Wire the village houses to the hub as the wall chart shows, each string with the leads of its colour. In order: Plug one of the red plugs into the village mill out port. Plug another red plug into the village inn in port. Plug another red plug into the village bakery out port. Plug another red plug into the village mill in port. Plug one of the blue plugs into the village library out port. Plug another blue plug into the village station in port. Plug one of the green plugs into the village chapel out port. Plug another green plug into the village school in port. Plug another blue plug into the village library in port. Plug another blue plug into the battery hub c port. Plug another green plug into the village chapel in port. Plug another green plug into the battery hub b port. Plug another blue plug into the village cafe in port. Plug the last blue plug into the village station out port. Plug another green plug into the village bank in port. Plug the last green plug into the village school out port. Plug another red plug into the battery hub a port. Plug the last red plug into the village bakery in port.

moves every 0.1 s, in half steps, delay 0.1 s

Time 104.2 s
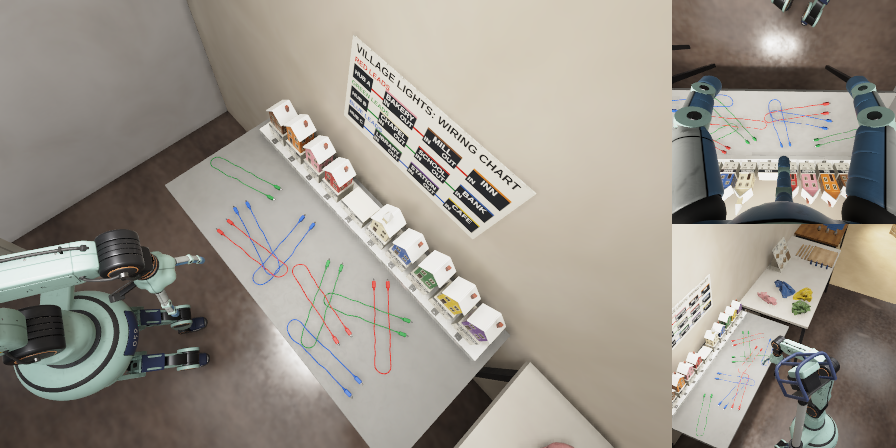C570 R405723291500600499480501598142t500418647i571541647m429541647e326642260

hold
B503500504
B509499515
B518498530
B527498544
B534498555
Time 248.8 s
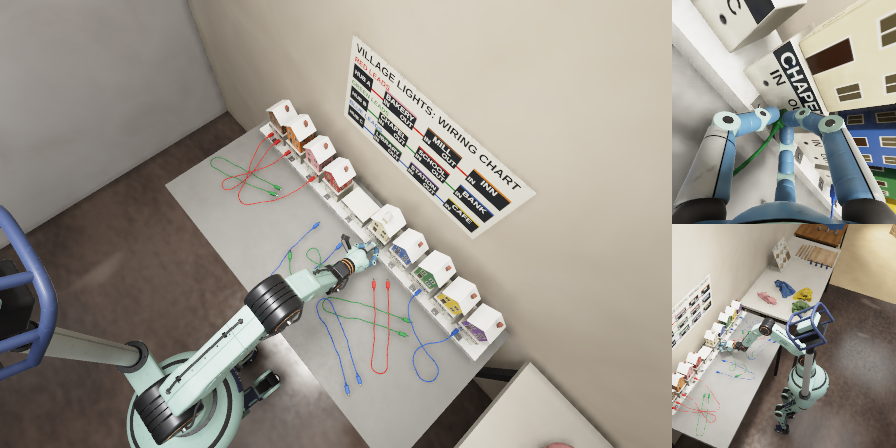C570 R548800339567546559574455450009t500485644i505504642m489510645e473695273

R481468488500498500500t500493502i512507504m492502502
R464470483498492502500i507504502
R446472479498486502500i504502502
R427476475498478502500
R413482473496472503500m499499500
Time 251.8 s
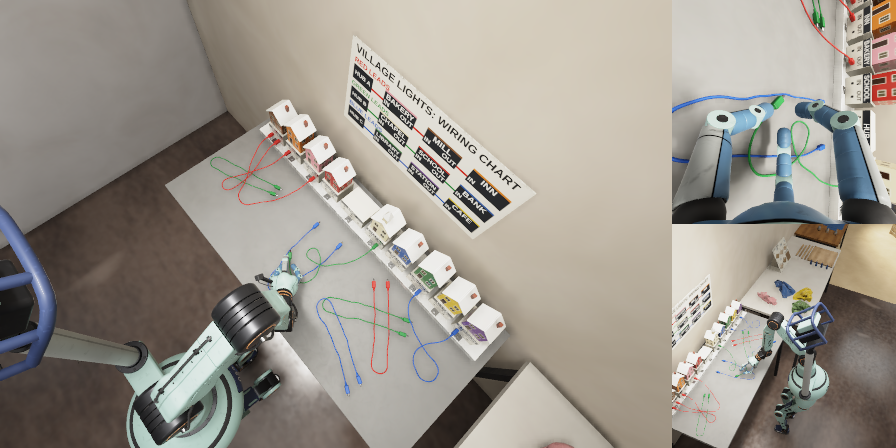C570 R470800322497560580585460533028t500479646i519511647m481511646e464676265

R508538535500494500500t500501501i500500501m500500501
R503526529t500502499i497498499m503498499
R498520518t500501501i500500501m500500501
R499516510t500503499i497498499m503498499
R500512504t500498501i501500501m499501501
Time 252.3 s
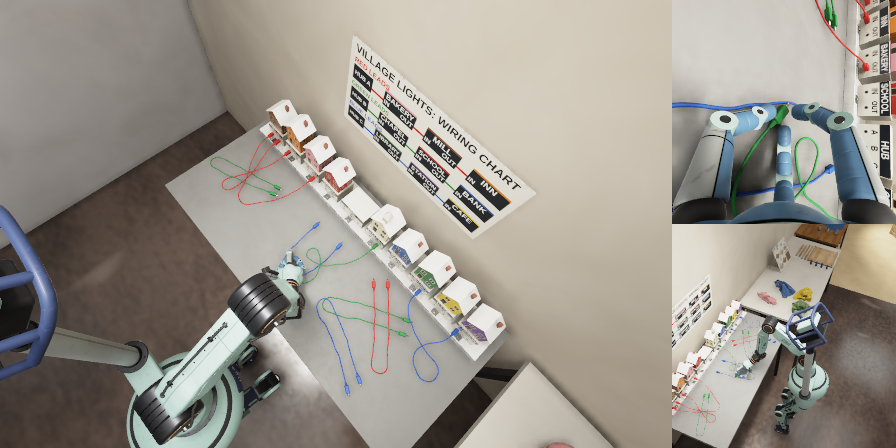C570 R471810331493560580584460537021t500482646i516509646m484509646e467685272

R500510502t500501500i496498498m503498499
R502510502t500502499i493496496m506495497
R502512502t500504499i490494495m508493496
hold
R502506500
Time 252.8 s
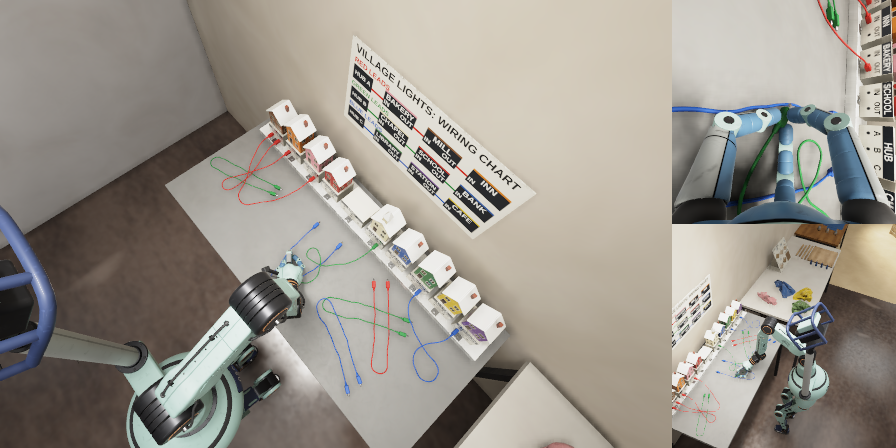C570 R471811331493559580584460537010t500488643i510506643m489510645e468687273

R502502500m506492496
R502494500
R502484500
R500472500t500503499i499500501m504494498
R498466500t500503499i502501502m502496499
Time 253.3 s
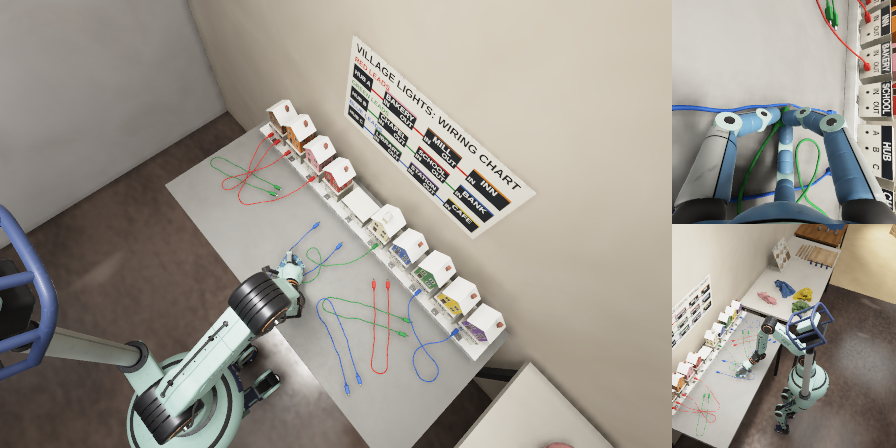C570 R471809331493560580584460537007t500486645i506503642m489509644e467685272

R500468500
R500476500t500502499i503502501m501496499
R500484500i503502501m500497499
R500492500m500497500
Ri501501501
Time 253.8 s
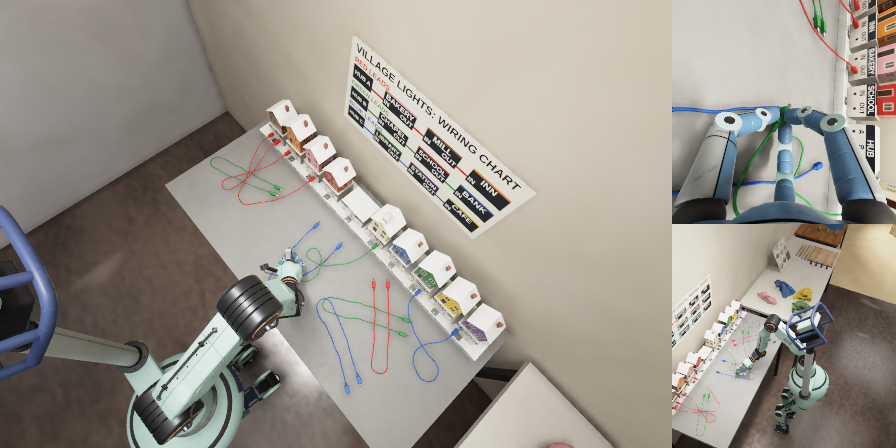C570 R471802331493560580584460537010t500486645i509505643m488508645e463679269

hold
hold
R503488510500506500500t500505498i496498498m506495496
R505472521502512500500t500508497i492495496m511493494
R508456533504520500500i492495496
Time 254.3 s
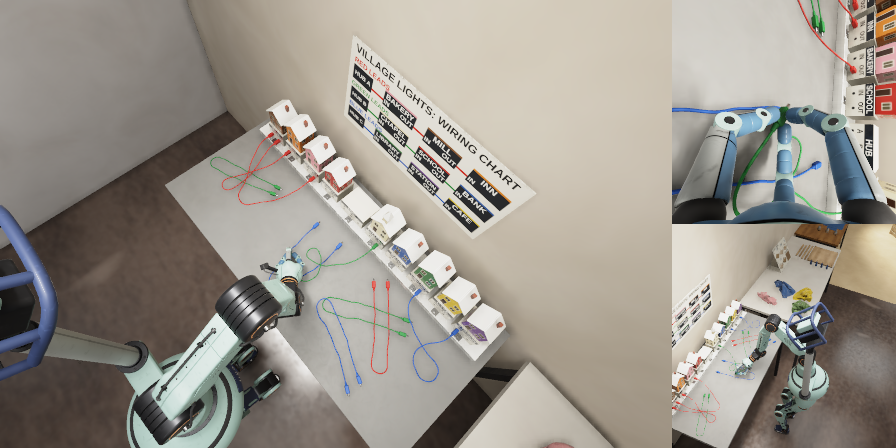C570 R471801332495560580584460536011t500486645i509505644m487508646e462677269

R513442544506528499500m510492495
R514436552508532499500t500509496i495497497m510490494
R515436556508534499500t500511494i493496495m513488491
R518448565506536499500t500513493i491495494m515487489
R521464571506536499500t500515492i489494492m518485487
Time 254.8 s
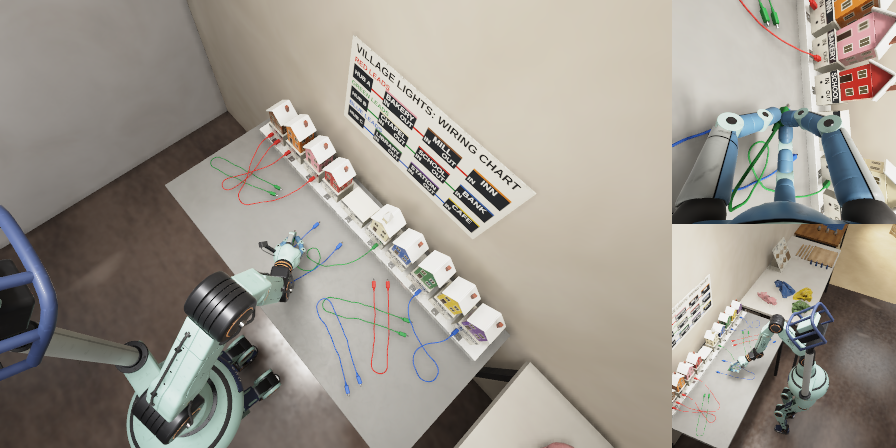C570 R476786344515555582590458511005t500488645i504502642m489509646e450668269

R522480579508534497500t500517490i487493490m520484484
R524496584506534497500t500519489i486492489m523483482
R524512584506534497500
R523524577507534495500m522482482
R521540571507536495500
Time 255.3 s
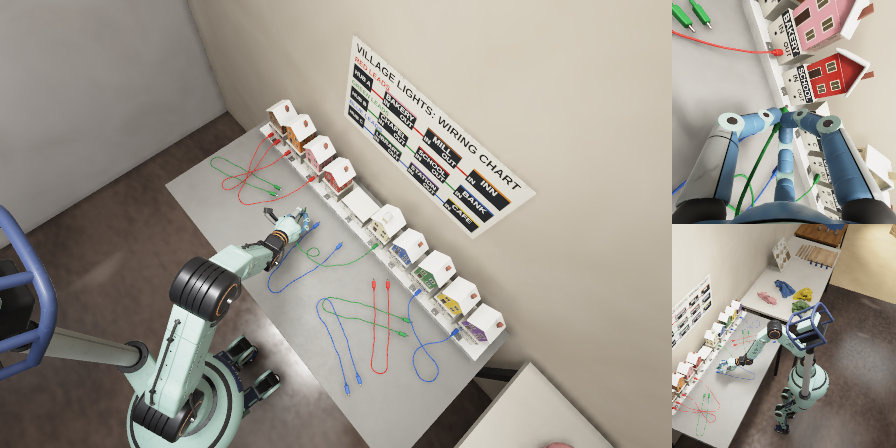C570 R482782366542550576588457480003t500488645i503502641m490509645e442673279

R520554567505536495500
R520564563505534495500
R521562559505530495500
R526548552503522494500i488492491
R529534542502514496500
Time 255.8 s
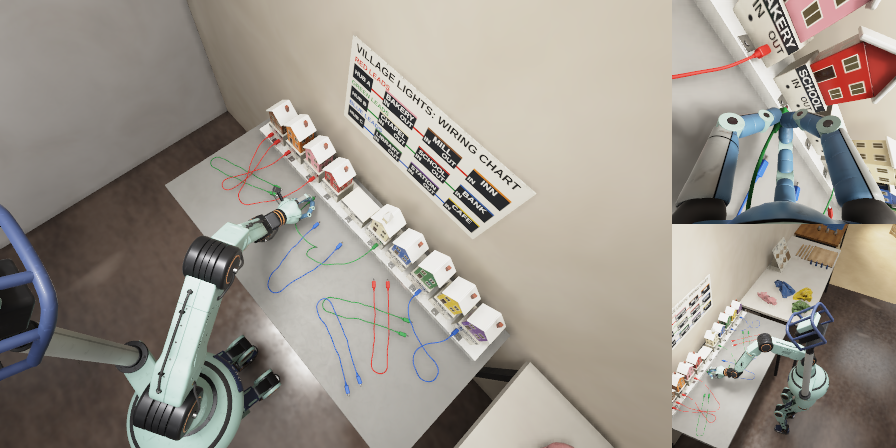C570 R489795383565545561576456452003t500489645i503502641m489509645e438694297

R525520527
R518508516
R511502507t500516490i491494493m519482484
R506502503t500513493i496496497m514484489
hold
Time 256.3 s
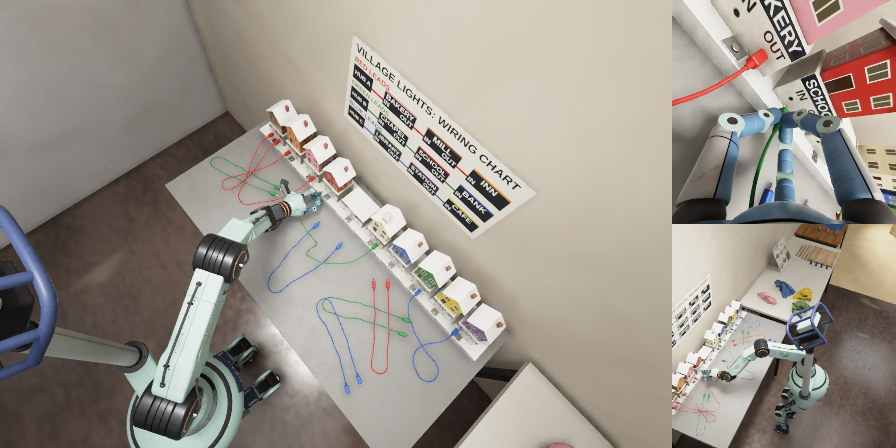C570 R494800390570543558572455447003t500488645i503502641m489509645e438704301

Rt500513492
R500500500
hold
hold
R505498505496506501500
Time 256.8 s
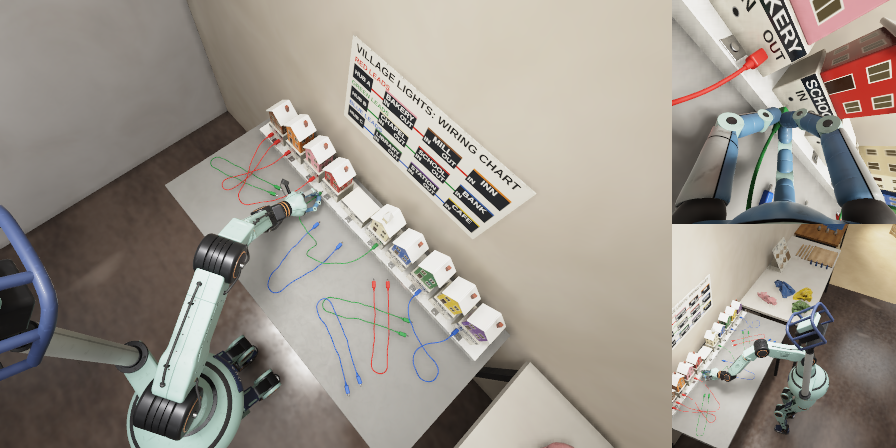C570 R494800391570543558572455447004t500488645i503501641m489508646e439704301

R507498509494508503500i496497498m515484488
R505500509496506503500
R507500507
R507498507
R507500505
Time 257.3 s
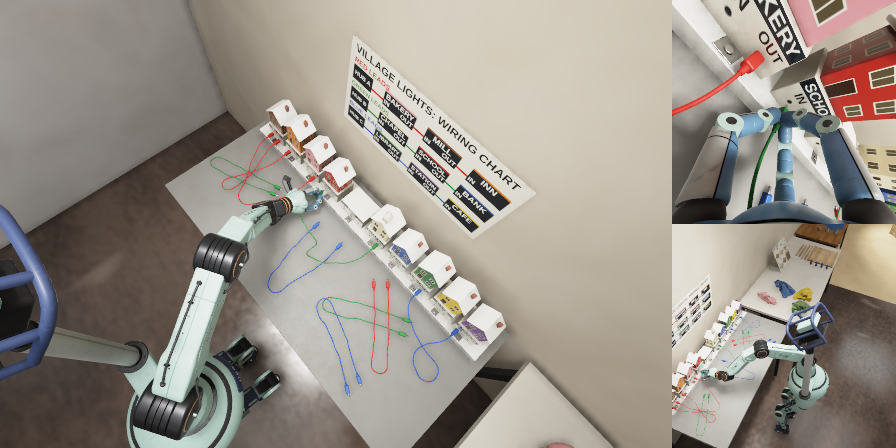C570 R496800392571546553570455445004t500488645i503501642m489508646e438705302

R507500507
R507500507
R507502505
R509502507t499516491i494496496m517482486
R511504509t499518489i492494494m520481483
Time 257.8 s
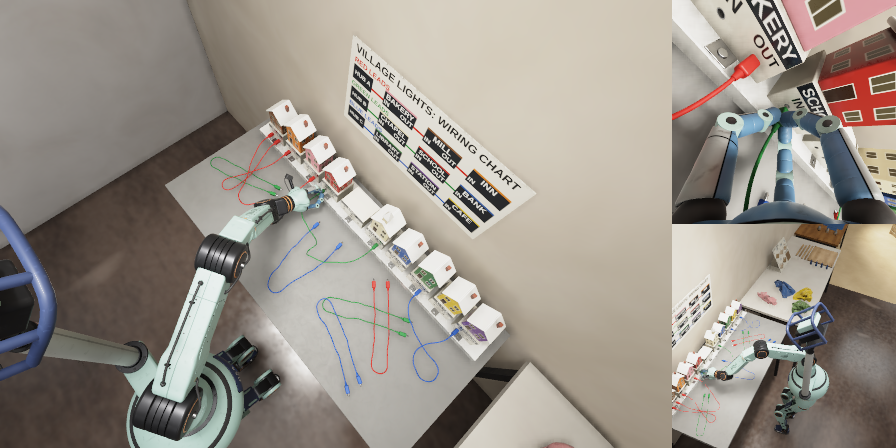C570 R498800394571546553570455445004t500488645i503501642m489508646e439707302

R513504510t499521487i490493493m522480481
R513504510t499521487m522481481
R515504510t499521487
R515504510t499520487i491494494
R513506510
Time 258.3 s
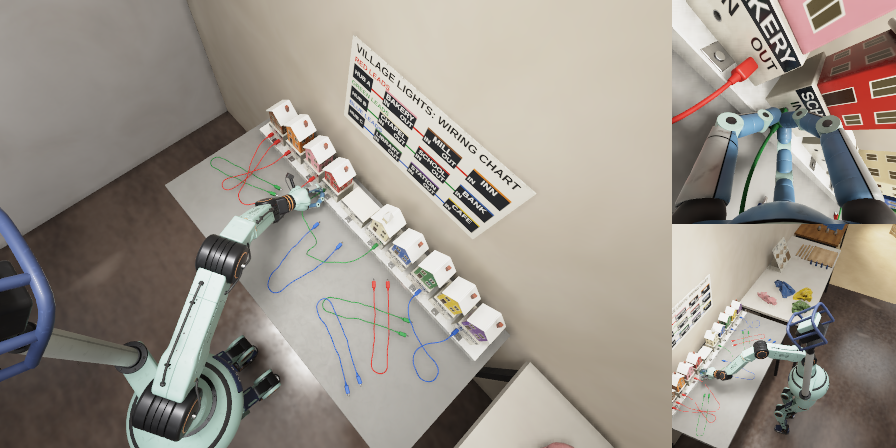C570 R499799395571546553570455445003t500488645i503501641m489507645e439708302

Rt500518490i485492488m524485482
hold
hold
R507506505t500509496i492496495m513492493
Rt500500499i500500501m500499500
R504504502t500498500i502501500m498501500
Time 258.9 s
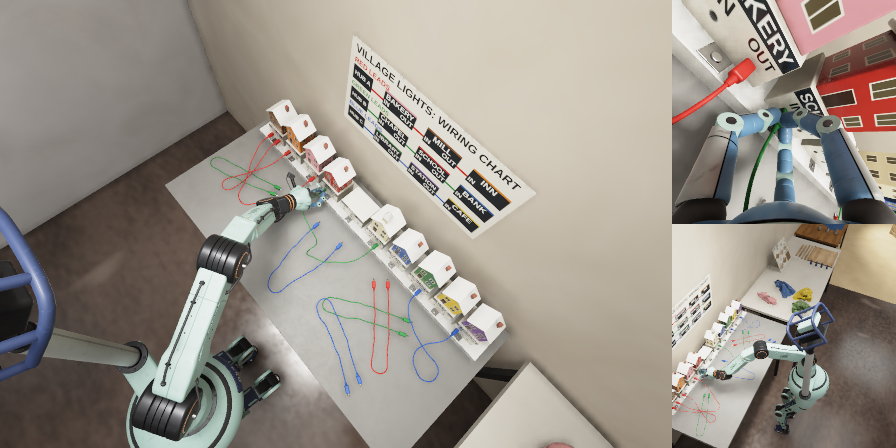C570 R499800395571546553570455445004t500488645i503502641m489508645e439708303

R502504500t500496500i504502501m496501500
R498498498t500491501i513507503m492503500
R495488495t500488501i518510504m490504500
R489474489t500492502i515509504m493503501
R488466480500498502500
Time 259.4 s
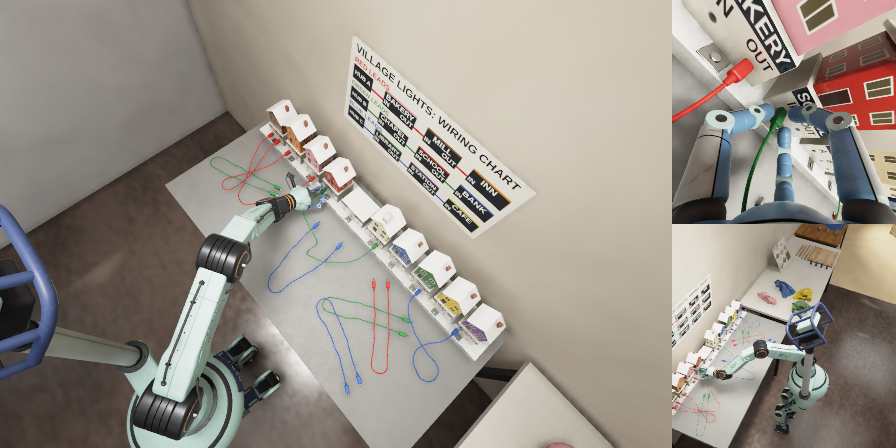C570 R498798394571546553570455445027t500477645i516509644m480512646e439706302

R494462463498494504500i503502502
R501464444496492503500
R510472423493488505500
R516482405491486509500
R518494400491484511500
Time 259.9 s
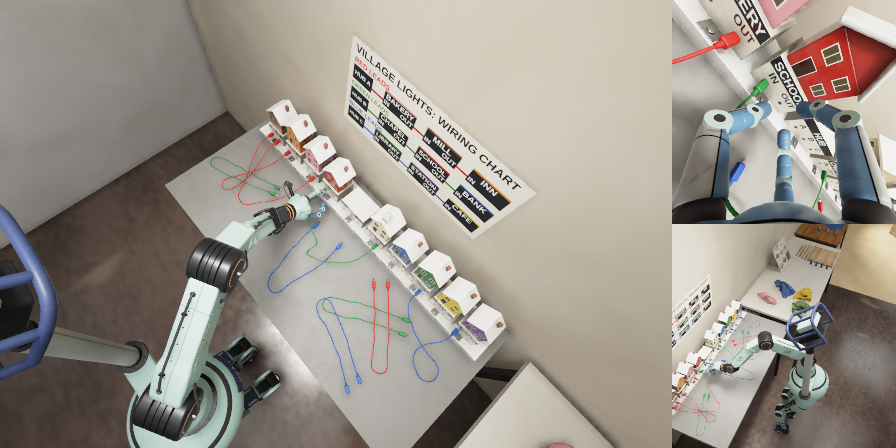C570 R498789380565550557576455453034t500475647i521512647m478513646e441690294

R518502403491484509500
R514506423493488507500
R508506449495492505500
R505504474
R503502492
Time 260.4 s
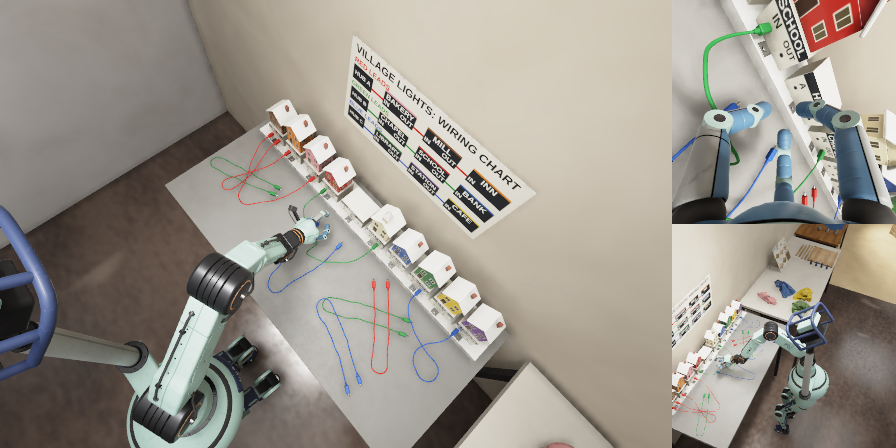C570 R501790360555558561584458464034t500475647i521512647m478513646e448678282

R500500498498500500500
R500500500
hold
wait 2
B497498500
B490491500
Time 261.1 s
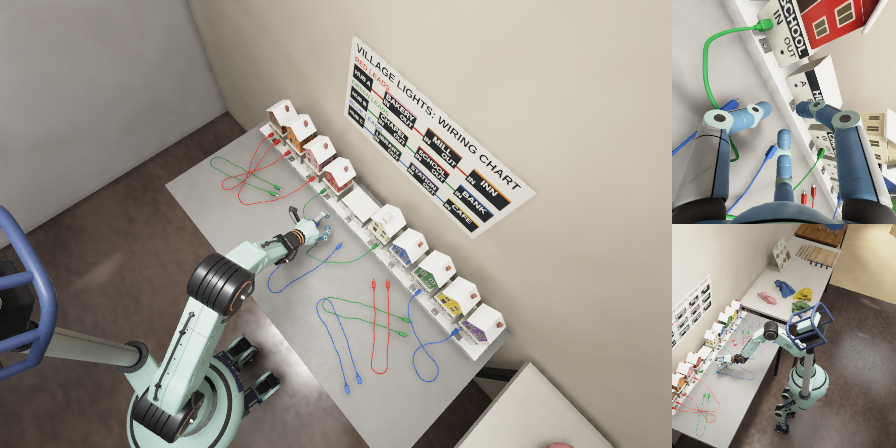C570 R501790359555558560584458465034t500475647i521512647m478513646e448678281

B481483500
B473476500
B470473500
B472475500
B479482500
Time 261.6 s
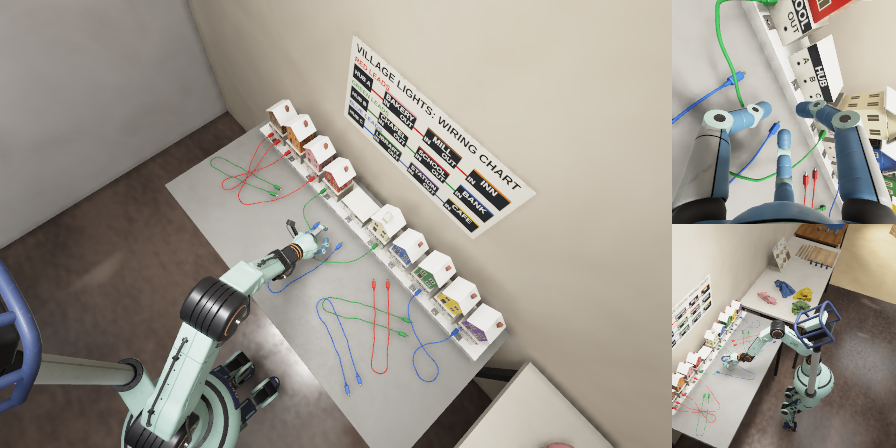C570 R500790345555558560584458465034t500475647i521512647m478513646e446678267

B489490500
hold
hold
hold
hold
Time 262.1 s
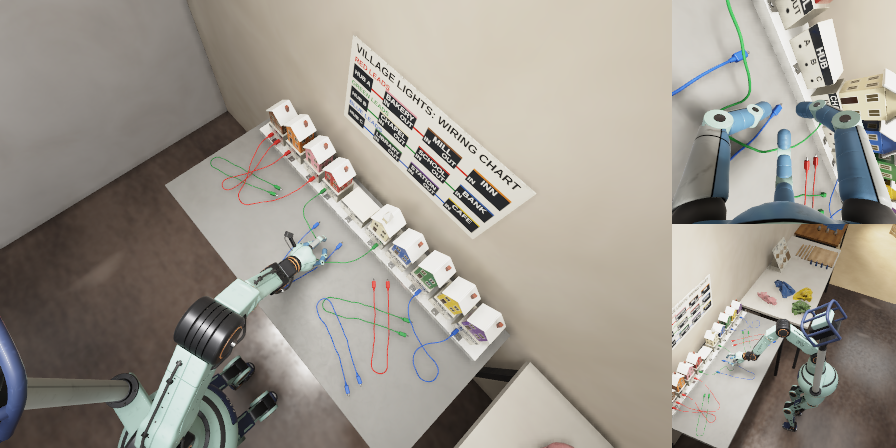C570 R499790337555558560584458465034t500475647i521512647m478513646e445678259

hold
hold
hold
R509504491500500502500
R519508480
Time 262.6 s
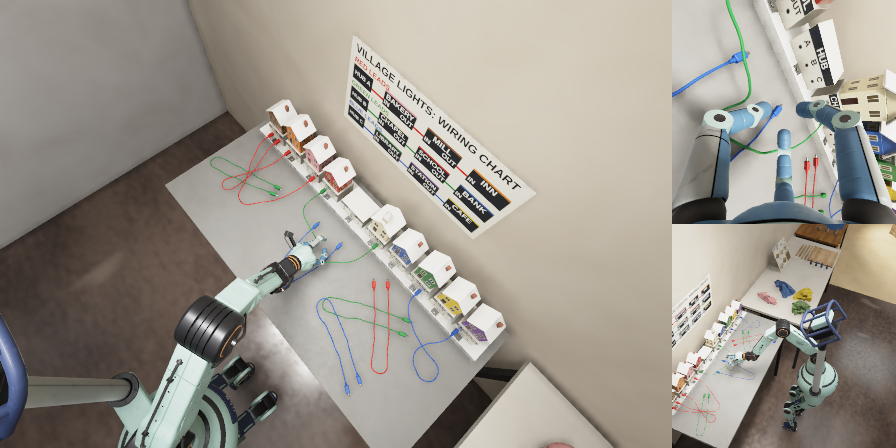C570 R499790337555558560584458465034t500475647i521512647m478513646e445678259

R527516479500498504500
R528522485
R521522493
R512516501
R507512505
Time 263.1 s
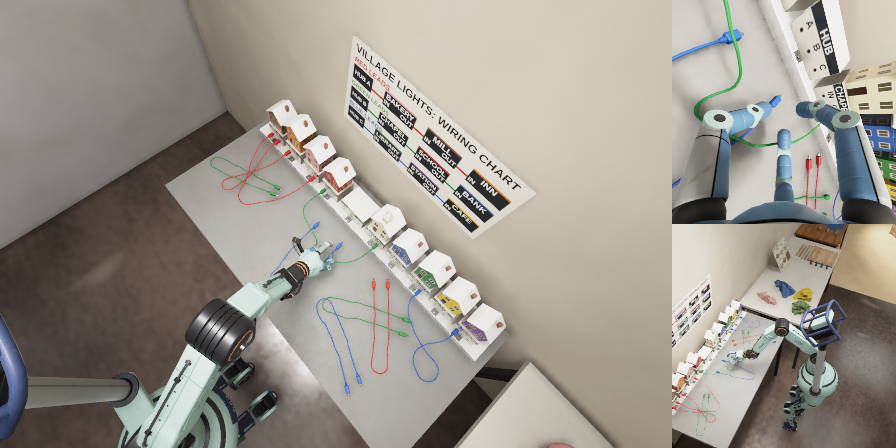C570 R505794333553560560585460465034t500475647i521512647m478513646e450680258

R504508502
R502504500
hold
hold
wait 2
R517502512500500502500
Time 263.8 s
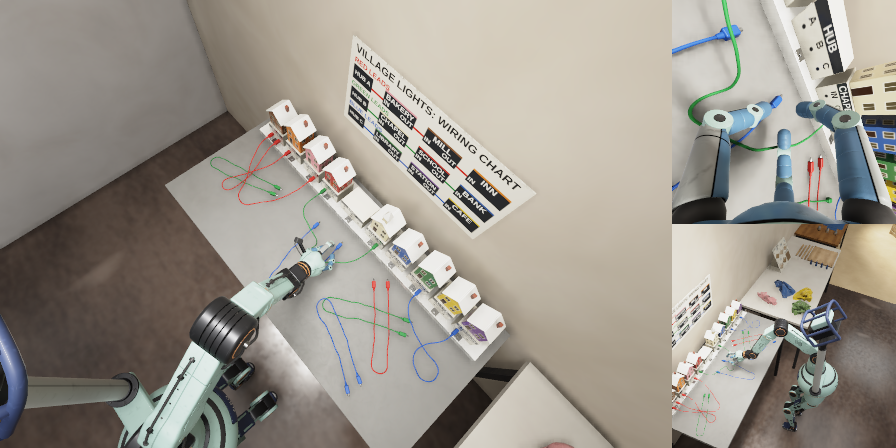C570 R506796334553560560585460465034t500475647i521512647m478513646e451682259

R532504522
R537504525500502500500i501500500
R535506525
R526526519
R516544514
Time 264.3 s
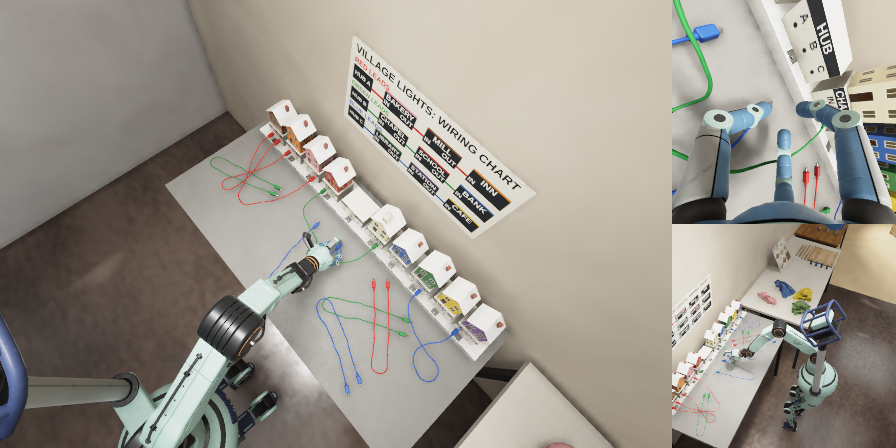C570 R513797339553560560585460465034t500475647i522512647m478513646e454686261

R509554509
R505552505t500501500i499500500
R502540502t500505498i495497498m505497498
R502524502t500504500i496498500m504498500
R502512502
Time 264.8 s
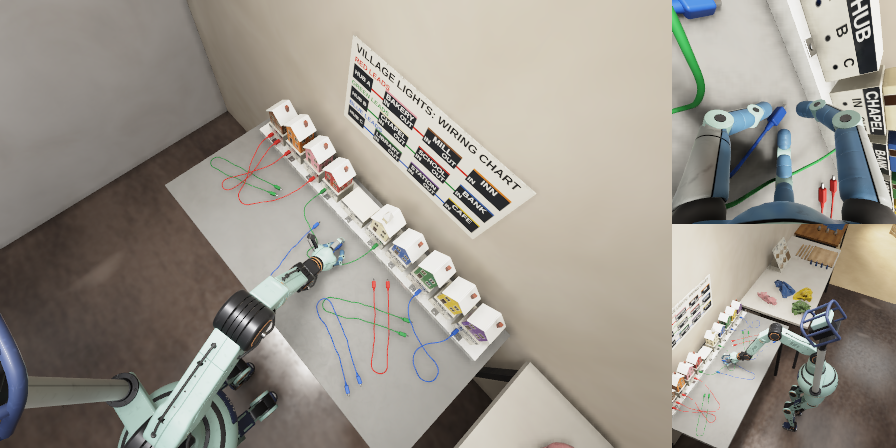C570 R516810341553560560585460465032t500477646i521512646m479512646e458697265

R500512500t500500501i498499500m501499500
R500512498t500504499i493496497m506496498
Rt500507498i489494495m509493496
hold
Ri493496497m506495497
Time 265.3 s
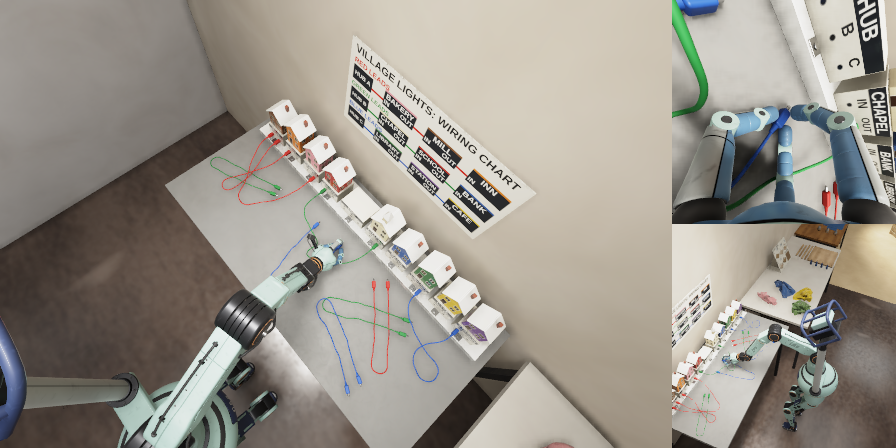C570 R516811342553559560585460464014t500486644i513507644m487509644e458699266

R500500500t500503499
R500494500m506494497
R500482500t500504499
R500470500t500502500i502501502m502496499
R500466498t500500501i505503503m499498500
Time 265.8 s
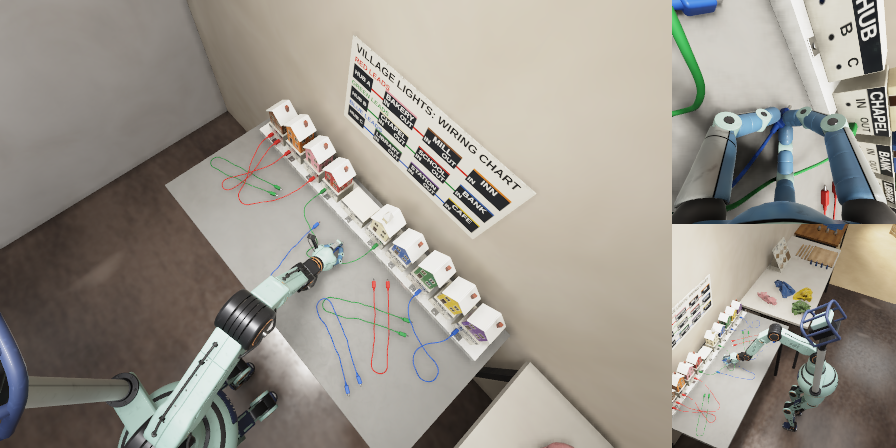C570 R516809342553560560585460465007t500486644i506503641m489509644e458697265

R500468500i504503503
R500476500t500502500i502501502m500498500
R500484500t500502499
R500492500m502498500
Rt500502499i499500500m503497499
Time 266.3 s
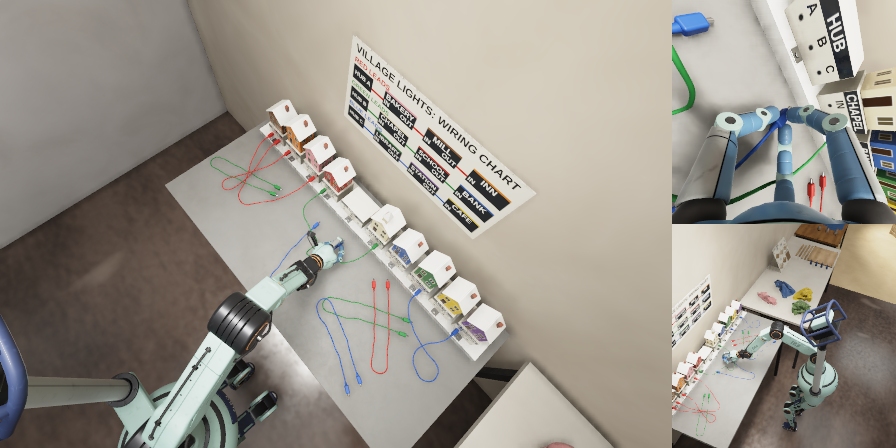C570 R516802342553560560585460465012t500486646i510506645m487509645e456692263

hold
hold
R500486500498500498500t500506498i496498498m506495497
R498470500499498494500t500509496i492495495m509493495
R494450501499496490500
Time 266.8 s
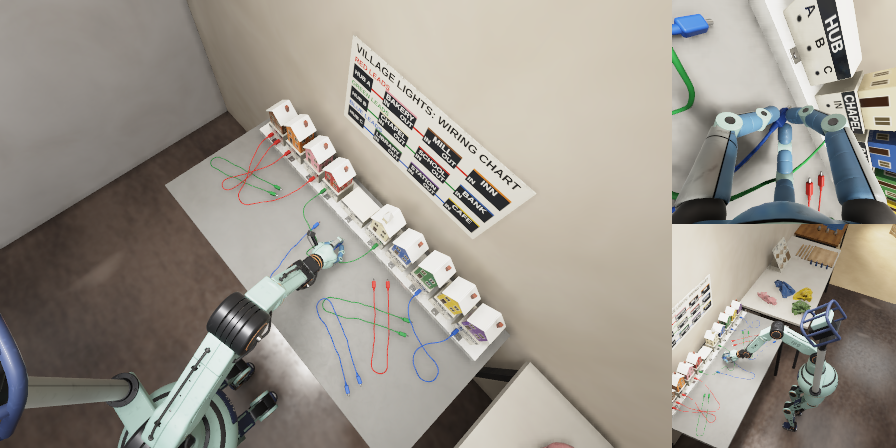C570 R516801342554560560584459465010t500486646i509506644m488508645e456691263

R492434501498494488500t500509496m509492495
R492416501498494484500t500511495i495497497m512490492
R490402503498494482500t500513494i493496496m515488490
R488400502500494480500t500513493i492495495m516486489
R490398503500496480500
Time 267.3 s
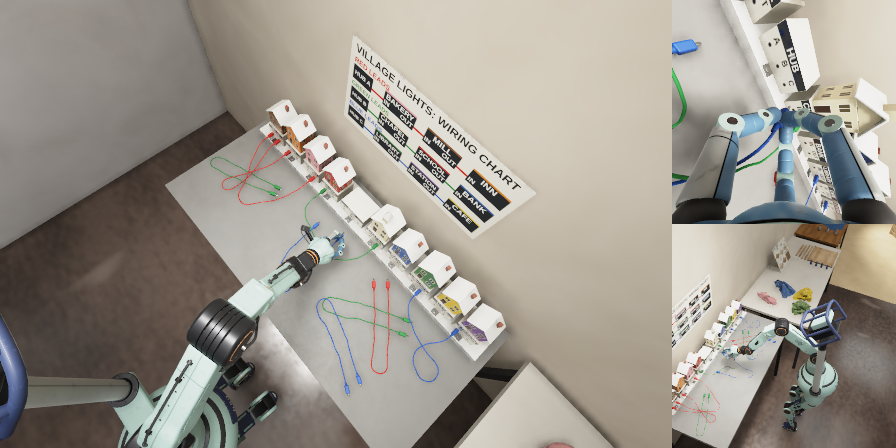C570 R514781342558553562580448470005t500488645i504503641m489509645e450678257

R490394503500496480500
R490396503502496480500m515486489
R490394503504498480500
R490398503504500482500
R489394505504500482500
